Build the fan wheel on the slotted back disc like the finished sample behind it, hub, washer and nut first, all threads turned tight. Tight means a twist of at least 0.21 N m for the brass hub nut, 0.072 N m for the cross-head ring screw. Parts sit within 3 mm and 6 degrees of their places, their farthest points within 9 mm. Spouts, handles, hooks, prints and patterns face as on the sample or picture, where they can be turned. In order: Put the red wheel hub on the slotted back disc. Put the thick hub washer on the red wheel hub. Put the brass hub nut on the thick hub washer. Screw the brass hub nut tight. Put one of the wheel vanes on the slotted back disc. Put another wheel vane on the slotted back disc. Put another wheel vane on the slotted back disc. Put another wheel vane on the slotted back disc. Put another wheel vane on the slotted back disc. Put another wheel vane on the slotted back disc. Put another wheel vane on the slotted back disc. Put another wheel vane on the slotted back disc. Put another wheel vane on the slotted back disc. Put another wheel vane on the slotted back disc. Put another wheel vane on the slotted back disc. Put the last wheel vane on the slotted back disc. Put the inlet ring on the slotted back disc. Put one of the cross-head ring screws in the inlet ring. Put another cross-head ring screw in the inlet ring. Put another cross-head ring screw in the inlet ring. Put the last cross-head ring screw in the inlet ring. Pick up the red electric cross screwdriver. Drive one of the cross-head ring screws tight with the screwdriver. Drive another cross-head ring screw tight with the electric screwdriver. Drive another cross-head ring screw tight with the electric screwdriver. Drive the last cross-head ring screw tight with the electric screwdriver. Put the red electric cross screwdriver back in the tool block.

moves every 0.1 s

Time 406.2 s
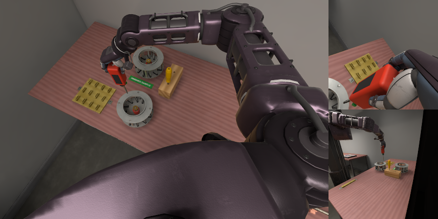C567 R452620336500600503401499515036t512515604i518563605m503564605r489562602l477559592e541568326 E480567

R475504482500519500500
R478503481501518501500
R482503484501515501500
R487501488501511501500
R491500493500507500500
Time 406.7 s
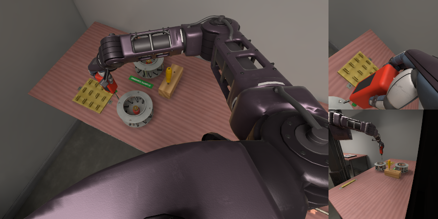C567 R443622330500600504409498541036t512515604i518563605m503564605r489562602l477559592e532574325 E480567

R495499496500503500500t502535487i499480494r502494499
hold
R500499499
hold
R500500498
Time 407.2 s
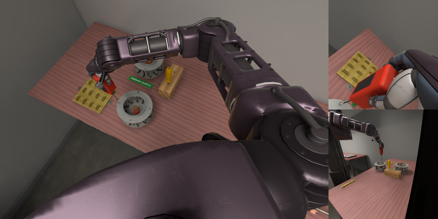C567 R442622329500600504410498543036t512515604i518563605m503564605r490562602l477559592e530574325 E480567

R499504497
R499509497
R499510498
R499507498
R499504498
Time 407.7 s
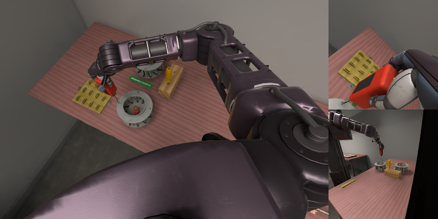C567 R442626329500600504410498543036t512515604i518563605m503564605r490562602l477559592e530577324 E480567

R499502498
R500502498t503535487
R500501498
R500502499e499498501
R499501499
